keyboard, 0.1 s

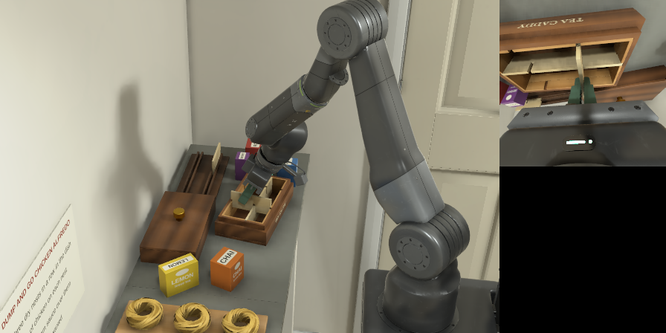R -8 980 1451, -43 89 15, -33 0 -94, 4. Base. Camera 1051, 0 52 85, 100 0 0

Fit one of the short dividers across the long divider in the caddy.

> f1 x4
